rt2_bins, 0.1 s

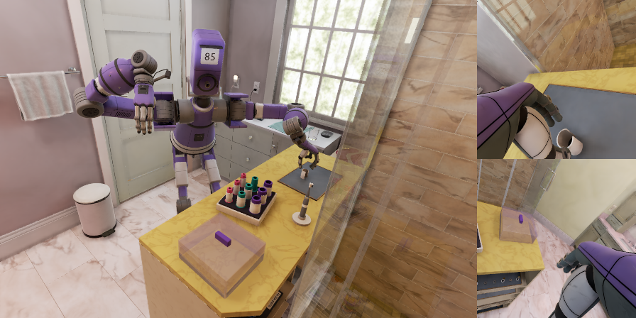R 419 -251 289, 0 0 -100, 99 -14 0, 96, tips 15 -12 123, 21 106 124, 4 106 125, -13 107 122. L 462 436 69, 0 0 -100, -15 -99 0, 41, tips 15 -19 124, 23 -74 125, 6 -75 126, -10 -40 66. Base. Camera 1315 -244 621, -82 32 -47, 32 94 8

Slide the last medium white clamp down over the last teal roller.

0 128 128 128 128 128 128 0 128 128 128 128 128 128 128 128 128 128 128 128 128 128 123 128 128 128 169 128 124 128 128 131 128 128 132 128 128 128 128 128 128 128
